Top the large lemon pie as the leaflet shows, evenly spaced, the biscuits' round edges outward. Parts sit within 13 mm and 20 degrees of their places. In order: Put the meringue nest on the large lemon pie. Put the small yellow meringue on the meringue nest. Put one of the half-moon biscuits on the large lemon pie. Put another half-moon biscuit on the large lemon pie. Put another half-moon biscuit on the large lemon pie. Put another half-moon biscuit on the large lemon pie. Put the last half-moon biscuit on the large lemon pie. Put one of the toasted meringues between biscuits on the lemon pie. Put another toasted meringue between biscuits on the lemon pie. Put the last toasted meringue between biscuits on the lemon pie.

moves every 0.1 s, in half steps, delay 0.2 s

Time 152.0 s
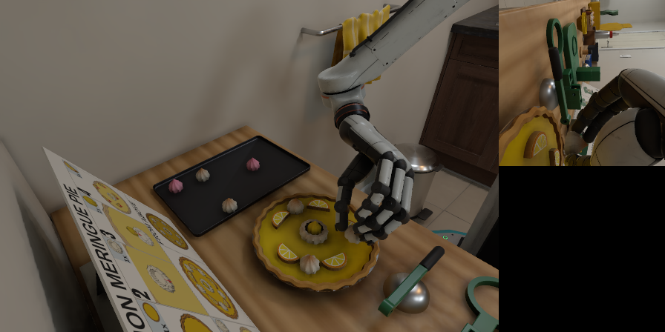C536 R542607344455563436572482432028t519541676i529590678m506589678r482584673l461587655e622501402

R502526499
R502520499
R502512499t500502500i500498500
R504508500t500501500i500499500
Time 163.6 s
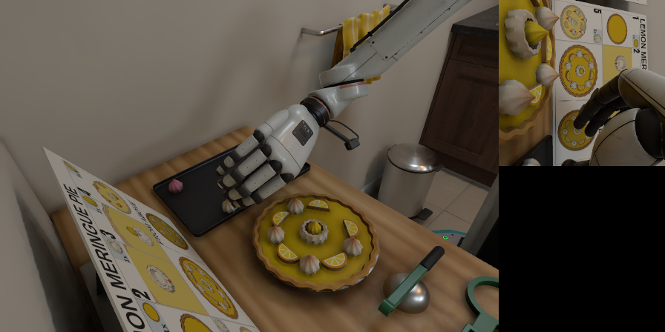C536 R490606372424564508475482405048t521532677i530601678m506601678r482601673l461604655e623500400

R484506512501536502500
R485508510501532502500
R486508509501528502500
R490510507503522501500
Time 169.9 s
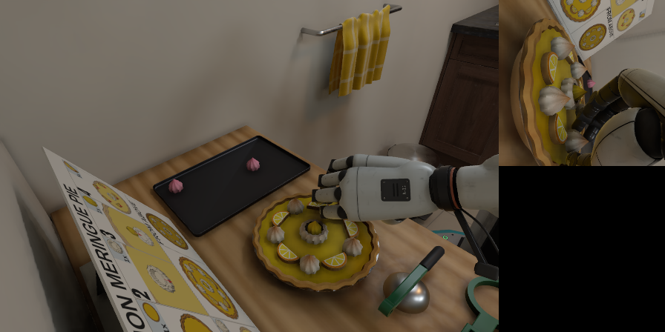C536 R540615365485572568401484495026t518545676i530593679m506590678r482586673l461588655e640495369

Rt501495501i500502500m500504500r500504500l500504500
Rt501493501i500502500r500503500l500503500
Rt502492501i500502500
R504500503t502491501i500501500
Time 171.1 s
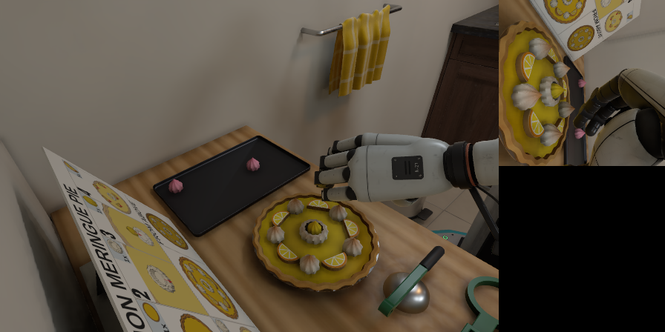C536 R544603366484572568402484494057t522525677i530602678m506602678r482603673l460606655e648488375

R563424521t500501500
R560440520
R547466515
R534486510
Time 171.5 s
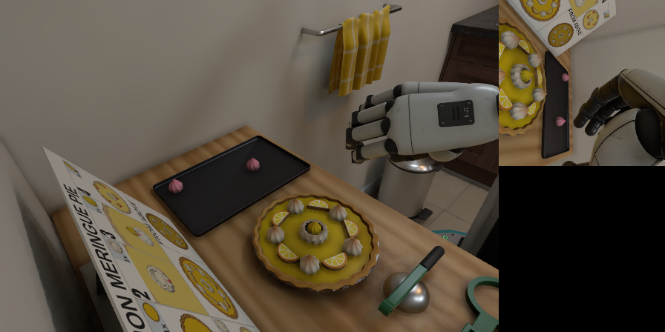C536 R558583371483572567402483494052t521530676i530602678m506602678r482603673l460606655e669480389

R516498506
R506500504
hold
hold
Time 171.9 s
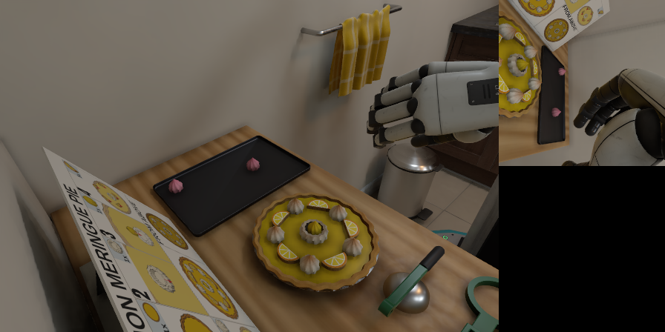C536 R564581372484572567402483494051t521530676i530602678m506602678r482603673l460606655e673479392

hold
hold
hold
hold
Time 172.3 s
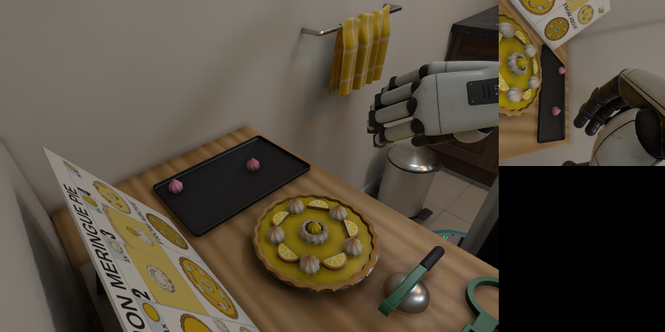C536 R564581372484572568401484495051t521530676i530602678m506602678r482603673l460606655e672479392

hold
hold
hold
hold
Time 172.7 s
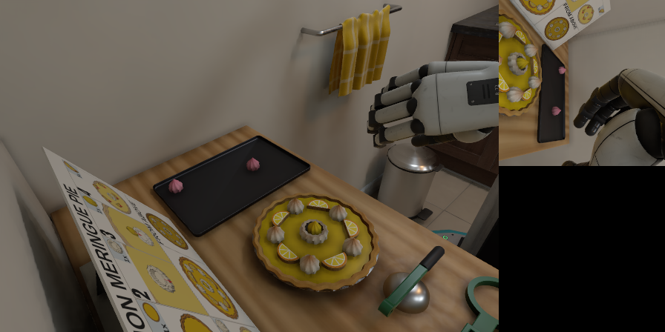C536 R564581372485572568401484495051t521530676i530602678m506602678r482603673l460606655e672479392

hold
hold
hold
hold
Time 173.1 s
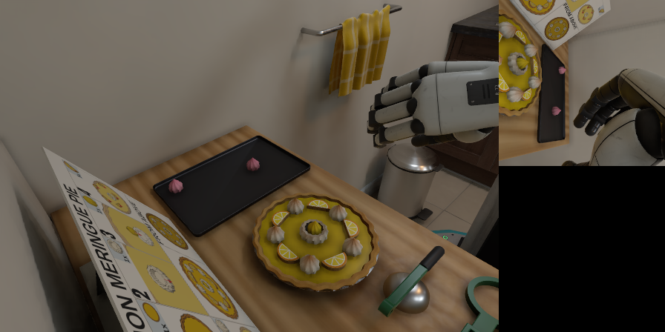C536 R564581372485572568401484495051t521530676i530602678m506602678r482603673l460606655e672479392

done
